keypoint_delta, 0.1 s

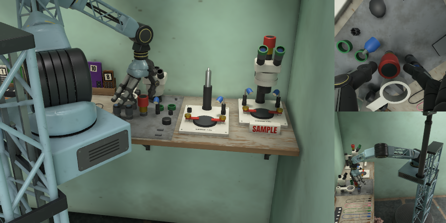R -111 632 1488, 0 100 0, -81 0 -58, 58, tips 0 -41 175, 30 124 157, 0 40 178, -30 122 159. Base. Camera 717, 0 43 90, 100 1 0

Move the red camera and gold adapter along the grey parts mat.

R500500500496500497504500502t500503501i500499500m500496500r500502498 B500500500
